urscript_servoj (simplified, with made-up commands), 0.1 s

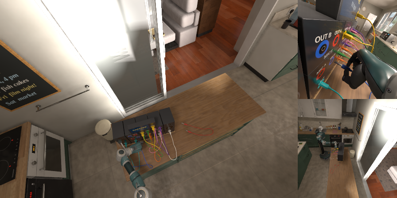R joints 90 30 -99 73 -143 89 -58, 737 -231 986, 39 -13 -91, 33 -90 27, 2, tips 18 34 107, 18 56 109, 6 46 63, -10 43 56, -22 42 51. Torso joints 683. Base. Camera 449 -499 2213, 52 14 -84, 4 -99 -14
servoj([1.5705, 0.5150, -1.7321, 1.2716, -2.4961, 1.5559, -1.0093])
rq_move(249)
set_thumb([0.018, 0.034, 0.107])
set_index([0.018, 0.056, 0.109])
set_middle([0.006, 0.046, 0.063])
set_ring([-0.010, 0.043, 0.056])
set_little([-0.022, 0.042, 0.051])
set_torso([0.683])
set_base([0.000, 0.000, 0.0000])

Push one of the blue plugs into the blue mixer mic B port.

servoj([1.5672, 0.4985, -1.7347, 1.2442, -2.4956, 1.5567, -1.0144])
rq_move(255)
set_thumb([0.020, 0.041, 0.104])
set_index([0.020, 0.048, 0.104])
set_little([-0.021, 0.041, 0.052])
